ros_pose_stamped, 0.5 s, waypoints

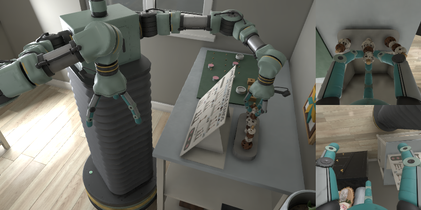R 424 -158 370, 0 0 -100, 0 100 0, 142, tips 0 -82 147, 71 41 147, -71 41 147. L 555 428 173, 0 0 -100, 90 -44 0, 25, tips 0 22 146, 19 -10 146, -16 -9 146. Base. Camera 946 -360 857, -63 44 -65, 58 82 0
right_pose: {position: {x: 0.4244, y: -0.1576, z: 0.3704}, orientation: {x: 0.000, y: -1.000, z: 0.000, w: 0.001}}
right_gripper: {position: 0.1421}
right_thumb: {thumb_x: 0.0000, thumb_y: -0.0818, thumb_z: 0.1467}
right_index: {index_x: 0.0707, index_y: 0.0408, index_z: 0.1467}
right_middle: {middle_x: -0.0707, middle_y: 0.0408, middle_z: 0.1467}
left_pose: {position: {x: 0.5554, y: 0.4276, z: 0.1731}, orientation: {x: 0.849, y: 0.528, z: -0.002, w: 0.001}}
left_gripper: {position: 0.0252}
left_thumb: {thumb_x: 0.0000, thumb_y: 0.0223, thumb_z: 0.1459}
left_index: {index_x: 0.0185, index_y: -0.0105, index_z: 0.1456}
left_middle: {middle_x: -0.0161, middle_y: -0.0085, middle_z: 0.1461}
base: {forward: 0.0000, left: 0.0000, turn_left: 0.000}

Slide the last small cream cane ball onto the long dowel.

right_pose: {position: {x: 0.4244, y: -0.1576, z: 0.3707}, orientation: {x: 0.000, y: -1.000, z: 0.000, w: 0.000}}
left_pose: {position: {x: 0.5551, y: 0.4277, z: 0.1690}, orientation: {x: 0.849, y: 0.528, z: -0.001, w: 0.001}}
left_gripper: {position: 0.0107}
left_thumb: {thumb_x: 0.0000, thumb_y: 0.0173, thumb_z: 0.1439}
left_index: {index_x: 0.0125, index_y: -0.0065, index_z: 0.1436}
left_middle: {middle_x: -0.0101, middle_y: -0.0055, middle_z: 0.1441}
base: {forward: 0.0000, left: -0.0001, turn_left: 0.000}
